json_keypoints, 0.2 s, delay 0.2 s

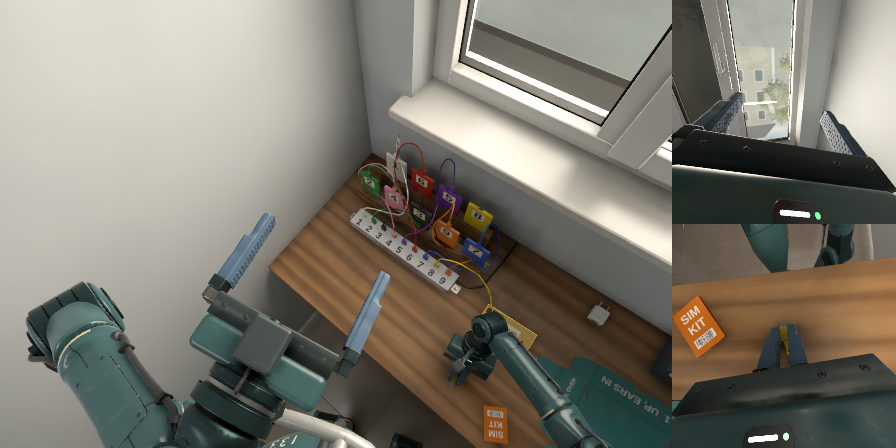R 315 -216 18, -54 19 -82, 31 95 1, 11. L 323 -1 802, 97 -20 -11, 22 95 21, 110. Base. Camera 219 -98 1142, 37 24 -90, 26 -95 -15
{"right": {"points": [380.1, -238.7, 116.6, 310.5, -230.9, 18.0, 320.3, -201.2, 18.4]}, "left": {"points": [205.7, 22.8, 815.2, 336.7, 61.1, 815.7, 308.5, -62.8, 788.5]}, "base": [0.0, 0.0, 0.000]}

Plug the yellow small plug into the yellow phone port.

{"right": {"points": [377.2, -231.2, 186.8, 319.2, -221.4, 81.7, 325.8, -202.5, 81.8]}, "left": {"points": [205.6, 22.8, 815.3, 336.6, 61.1, 815.8, 308.4, -62.9, 788.6]}, "base": [0.0, 0.1, 0.000]}
